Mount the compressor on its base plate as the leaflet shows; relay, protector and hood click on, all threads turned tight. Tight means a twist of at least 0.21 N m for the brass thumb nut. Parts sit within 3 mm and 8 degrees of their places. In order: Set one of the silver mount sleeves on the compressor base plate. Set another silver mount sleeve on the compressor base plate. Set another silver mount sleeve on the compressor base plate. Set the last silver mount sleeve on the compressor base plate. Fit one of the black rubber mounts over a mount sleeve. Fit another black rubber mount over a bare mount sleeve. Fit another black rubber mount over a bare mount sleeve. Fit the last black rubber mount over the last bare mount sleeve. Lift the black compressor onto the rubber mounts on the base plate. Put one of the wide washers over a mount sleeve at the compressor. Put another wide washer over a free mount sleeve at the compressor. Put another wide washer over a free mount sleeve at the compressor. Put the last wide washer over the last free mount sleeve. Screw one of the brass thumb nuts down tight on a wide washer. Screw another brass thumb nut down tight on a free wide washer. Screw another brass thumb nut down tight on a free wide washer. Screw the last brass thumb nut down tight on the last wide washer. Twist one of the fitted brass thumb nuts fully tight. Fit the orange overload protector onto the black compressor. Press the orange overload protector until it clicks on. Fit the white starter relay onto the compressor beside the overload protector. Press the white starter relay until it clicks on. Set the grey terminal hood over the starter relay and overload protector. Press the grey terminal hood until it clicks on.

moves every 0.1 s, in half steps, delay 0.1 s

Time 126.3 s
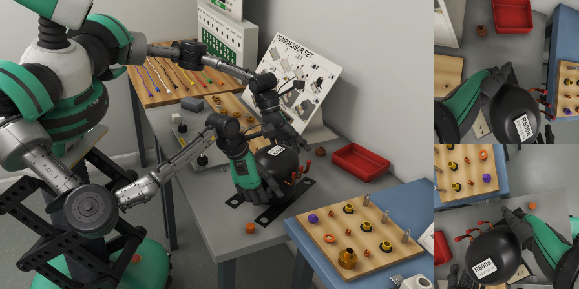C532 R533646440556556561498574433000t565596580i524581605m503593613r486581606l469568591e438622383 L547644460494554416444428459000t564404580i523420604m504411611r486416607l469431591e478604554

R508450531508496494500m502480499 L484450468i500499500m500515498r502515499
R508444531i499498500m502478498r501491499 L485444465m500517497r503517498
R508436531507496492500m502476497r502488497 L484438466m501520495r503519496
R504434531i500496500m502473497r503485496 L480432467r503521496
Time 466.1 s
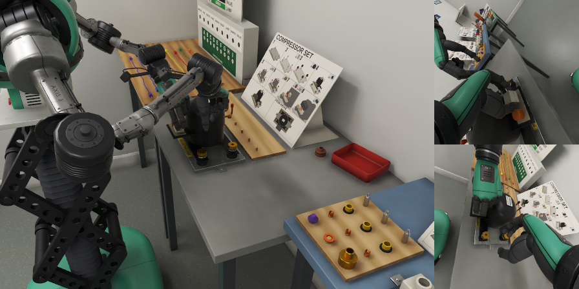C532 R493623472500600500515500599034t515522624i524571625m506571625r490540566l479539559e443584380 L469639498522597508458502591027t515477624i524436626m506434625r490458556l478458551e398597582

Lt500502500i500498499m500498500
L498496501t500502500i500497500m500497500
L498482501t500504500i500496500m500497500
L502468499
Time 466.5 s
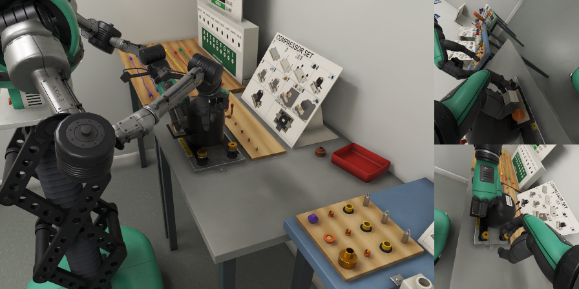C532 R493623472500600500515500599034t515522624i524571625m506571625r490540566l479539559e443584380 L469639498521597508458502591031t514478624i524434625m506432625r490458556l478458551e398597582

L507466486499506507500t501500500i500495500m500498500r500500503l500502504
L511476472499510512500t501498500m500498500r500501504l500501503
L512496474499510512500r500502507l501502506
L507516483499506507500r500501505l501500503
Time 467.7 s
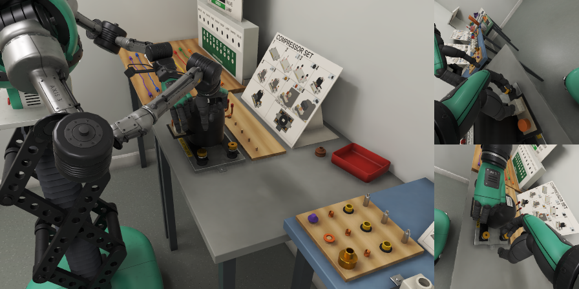C532 R493623471500600500515500599034t515522624i524571625m506571625r490540566l479539559e443584380 L470637493515599507464499593038t513481624i524428626m506428625r490460566l479460559e405596578

Lt503495501
hold
L503530505t504496501
L503522505t504496501
L503510505
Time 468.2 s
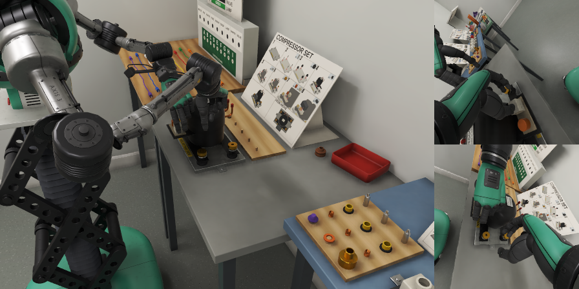C532 R493623471500600500515500599034t515522624i524571625m506571625r490540566l479539559e443584380 L470637493515599508464498593036t514479624i524428626m506428625r490460566l479460559e405596578

L502494504t504496501
L501478502t503500501i500498500m500497501
L501454506t501508500i500492499m500491500
L497440517t498516500i500487500m500486500l500501501
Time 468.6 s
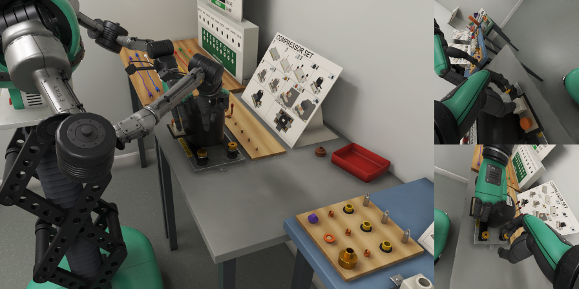C532 R494623472500600500515500599034t515522624i524571625m506571625r490540566l479539559e443584380 L471634494514599506464499593036t517477625i524426626m506426626r490460566l479460559e405596578

L493446550501492497500t498519499i500484500m500484500
L491464582503482496500t498520499i500483500m500483500
L489478603505478496500t499519499i499486500m500483500
L488486605505478496500t500516498i499488499m500485499
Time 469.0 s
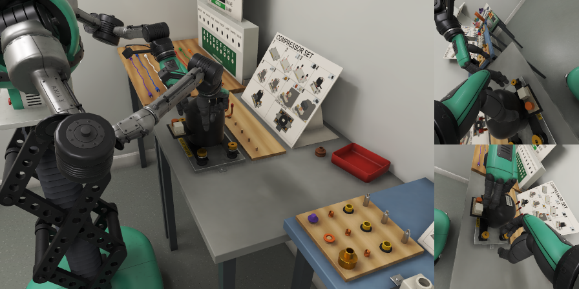C532 R493623471500600500515500599034t515522624i524571625m506571625r490540566l479539559e443584380 L469624506516598508456500590078t515499625i524406626m506406626r490460566l479461560e401591585

L488490605505478496500i500491499m500490500e432464557
L490494604505478496500i500494499
L493502605505478496500
L496514604505478496500
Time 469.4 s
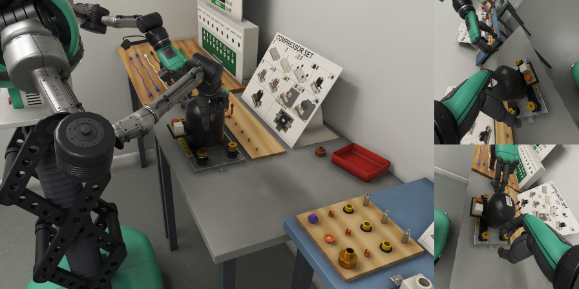C532 R493623472500600500515500599034t515522624i524571625m506571625r490540566l479539559e443584380 L467622528518597514443499582096t515512623i524394624m506393626r490460566l479461560e387585597

L505528602505480496500
L507540599505480496500
L512550594505480496500
L514554589506482495500
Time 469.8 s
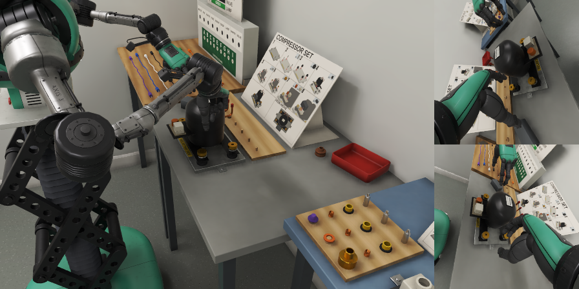C532 R493623472500600500515500599034t515522624i524571625m506571625r490540566l479539559e443584380 L468628549519596519431499572096t515512623i523394624m506393626r490460566l479461560e374579603

L515558586505482496500
L515560586505482496500
L515560586505482496500
L516558583505484496500
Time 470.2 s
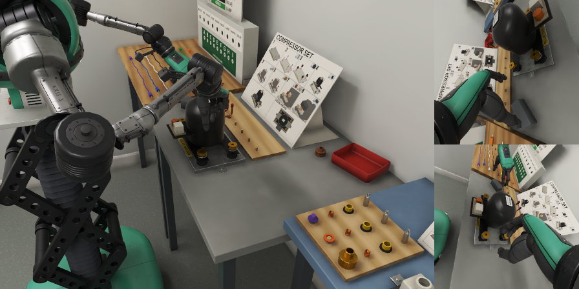C532 R493623472500600500515500599034t515522624i524571625m506571625r490540566l479539559e443584380 L471640568519595525422499563096t515512623i523394624m506393626r490460566l479461560e369579603

L512548567503486496500
L508534549503490496500
L504516527
hold
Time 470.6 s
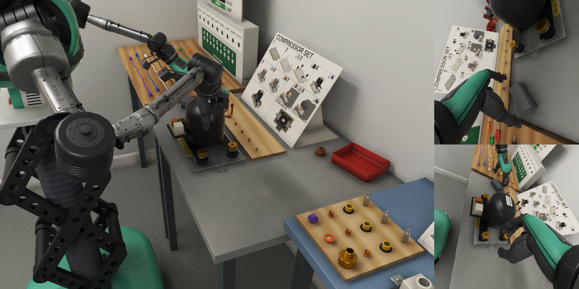C532 R493623472500600500515500599034t515522624i524571625m506571625r490540566l479539559e443584380 L474649581519594528417500556096t515512623i523394624m506393626r490460566l479461560e368580603

L500500500
hold
hold
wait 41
L501520497500498500500
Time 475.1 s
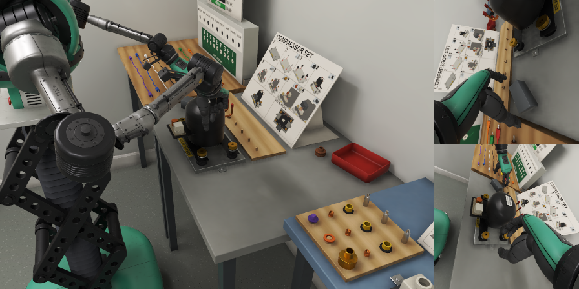C532 R493623472500600500515500599034t515522624i524571625m506571625r490540566l479539559e443584380 L474650581519594529417500556096t515512623i523394624m506393626r490460566l479461560e368580603

L502538495500496500500
L502548495
L502542499t500492502i500503501m500503500
L500530500t500489502i500505501m500505500
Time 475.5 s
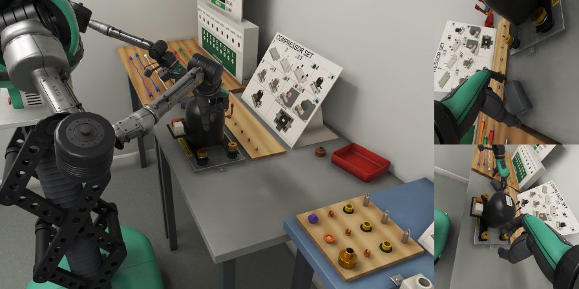C532 R493623472500600500515500599034t515522624i524571625m506571625r490540566l479539559e443584380 L474657581518594529416500554096t515512623i523394624m506393626r490460566l479461560e369584601

L500516500
Li500505500m500504500
Lt500497500i500505500m500504500
Lt500497500i500505500m500504500
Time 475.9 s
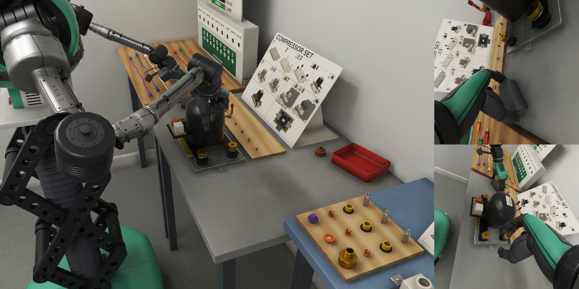C532 R493623472500600500515500599034t515522624i524571625m506571625r490540566l479539559e443584380 L474660581518594529416500554086t515501625i523401625m506399626r490460566l479461560e369586600

Lt500502500i501500500m500504500
Li500499500m500504500
Lm500504500
Lm500505500
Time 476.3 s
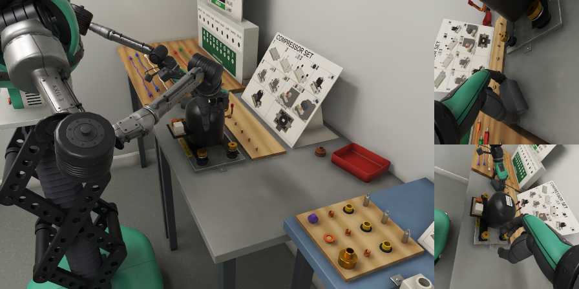C532 R493623472500600500515500599034t515522624i524571625m506571625r490540566l479539559e443584380 L474660580518594529416500554086t515503625i524402625m506404626r490460566l479461560e369586600

Lt500497501i500502501m500501500
L500494500t500488501i500506501m500504500r500500498l500499498
L500486500t500480501i500510501m500507499r500500497l501500497
L500468500t500479501i500510501m500510500l501499497
L498450496i499510501m500512500r500500497l501499497
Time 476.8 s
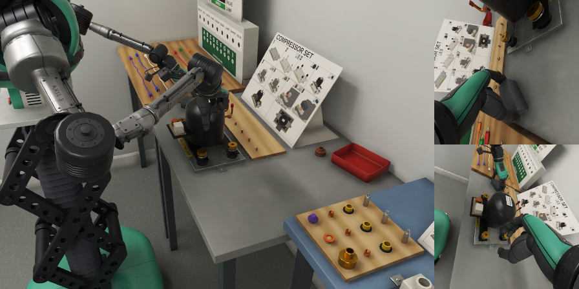C532 R493623472500600500515500599034t515522624i524571625m506571625r490540566l479539559e443584380 L474659580518594529416500554081t515500625i524405626m506404625r490460564l479461558e369585600

L491430482500504500500r500500497
L481420460500510500500i499510501m500512499l500500498
L468430433500516500500r500500497l500500498
L459446415500520500500
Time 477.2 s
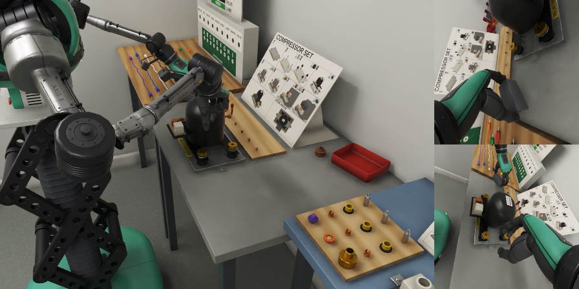C532 R493623472500600500515500599034t515522624i524571625m506571625r490540566l479539559e443584380 L472646576520594528418500557080t515500625i523405626m506405626r490460561l479460555e367580603

L454458404498524501500r500499497l500499498
L455462402498524501500
L461466399500524500500e509500500
L470468395500524500500m500511500r500499499l500499498
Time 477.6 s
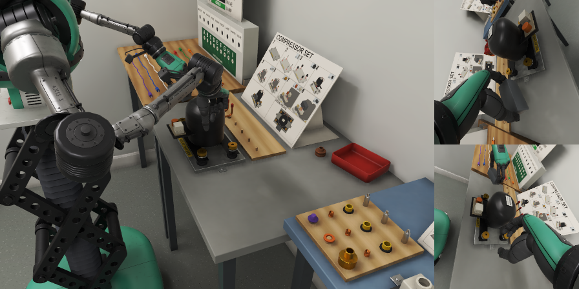C532 R493623472500600500515500599034t515522624i524571625m506571625r490540566l479539559e443584380 L464636557524594525428500569080t515501625i523406626m506405625r490459558l478459553e364577604

L483472391498526501500
L493478388498526501500
L505484389500526500500r500499499
L514490389500526500500
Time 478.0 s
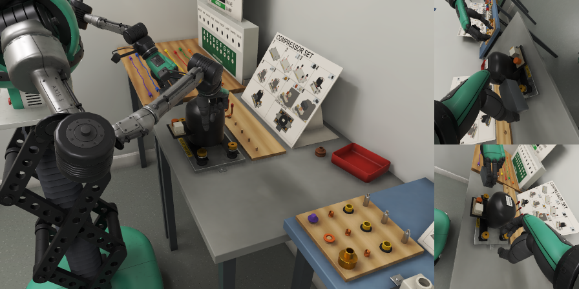C532 R493623472500600500515500599034t515522624i524571625m506571625r490540566l479539559e443584380 L459631535528594520441500581080t515500625i523405626m506405626r490458557l478458551e371583602

L521492390500526500500
L520494393498524501500
L515494411498520501500
L511494435500514500500
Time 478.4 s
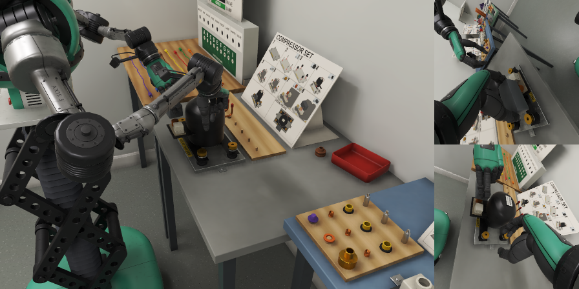C532 R493623472500600500515500599034t515522624i524571625m506571625r490540566l479539559e443584380 L463629512531594515457500590080t515500625i523405626m506405626r490458556l478458551e387593592

L505496464500508500500
hold
L500500500
hold
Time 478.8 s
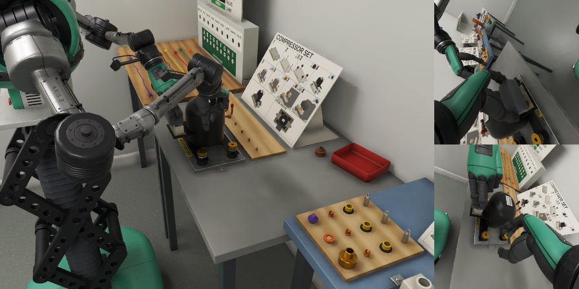C532 R493623471500600500515500599034t515522624i524571625m506571625r490540566l479539559e443584380 L465628503531594513463499593080t515500625i523405626m506405626r490458556l478458551e394595587

hold
hold
hold
L506506499
L512514501
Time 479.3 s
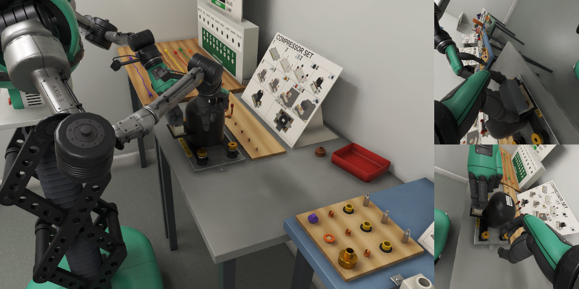C532 R493623471500600500515500599034t515522624i524571625m506571625r490540566l479539559e443584380 L465629503532594513463500593080t515500625i523405626m506405626r490458556l478458551e394595587

L511524499499500498500
L506528499
L503530501
L500528500
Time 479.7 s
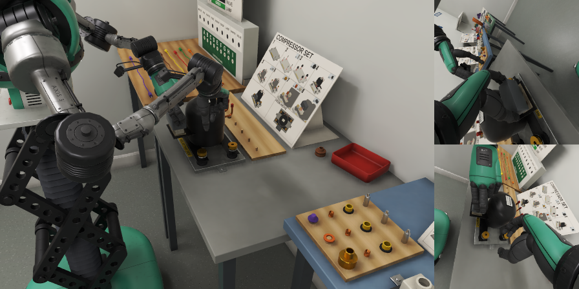C532 R493623472500600500515500599034t515522624i524571625m506571625r490540566l479539559e443584380 L467634503532594512463500593080t515500625i523405626m506405626r490458556l478458551e393596586

L500522500
L502514499
L502508499
L500508500
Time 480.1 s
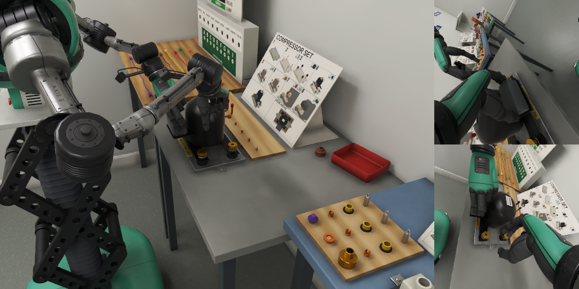C532 R493623472500600500515500599034t515522624i524571625m506571625r490540566l479539559e443584380 L467638503532594512463500593080t515500625i523405626m506405626r490458556l478458551e392598585

L500508500
L501510502
hold
hold
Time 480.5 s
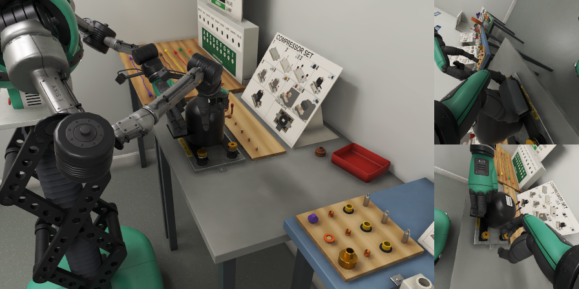C532 R493623471500600500515500599034t515522624i524571625m506571625r490540566l479539559e443584380 L467639503532594513463500593080t514501625i523406626m506405626r490458556l478458551e392598585

hold
L500502500t501490501i500505501m500505500
L500500500t499500500i500501500m500501500
Lt500501500i500499500m500499500
Lt500501500i500498500m500498500
Lt500501500i500497500m500498500
L500496500t500502500i500497500m500497500
L500474500t500505499i500495500m500494500r500500503l500501503
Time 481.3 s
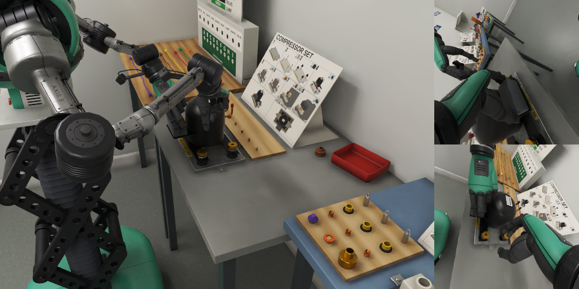C532 R493623472500600500515500599034t515522624i524571625m506571625r490540566l479539559e443584380 L467639503532594512463500593086t514504625i523402626m506403626r490458556l478458551e392598585

L504454494499500503500i500496500r500501504
L516460468495500513500t501503500i500497500r500503504l501502506
L526478439491500527500t501502500r500501505l500501504
L528498438491500527500m500499500l500500503
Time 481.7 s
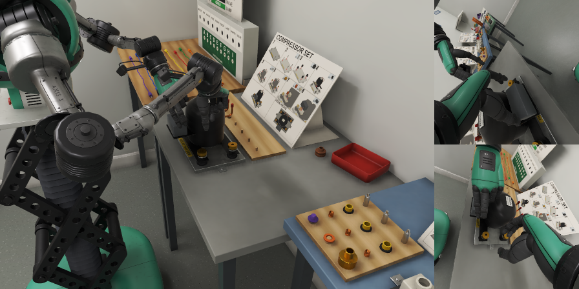C532 R493623472500600500515500599034t515522624i524571625m506571625r490540566l479539559e443584380 L469632499526596510463500593096t515509624i524398626m506397626r490460560l478460555e396597584

L520510455493502519500r500500504l500500502
L509516478
L501518493499500503500r500500502
L498520501l501500501
